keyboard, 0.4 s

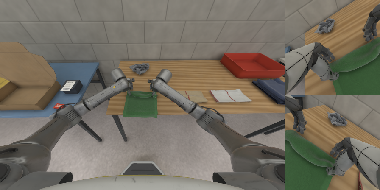R 81 571 538, -13 98 -13, -6 13 99, 47, tips 13 19 134, 25 83 136, 7 82 136, -11 83 131. L -100 571 547, 14 98 -13, -4 -13 -99, 48, tips 13 -18 134, 25 -83 136, 7 -82 135, -11 -83 131. Base. Head 0 49. Camera 622, 0 75 66, 100 0 0

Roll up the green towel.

R> f2 w11 k3 x15 thumb 0 3 0 index 0 -5 0 middle 0 -3 0 ring 0 -4 0 L> f2 w11 k3 e1 x17 thumb 1 -4 0 index 0 6 0 middle 0 4 0 ring 0 4 0
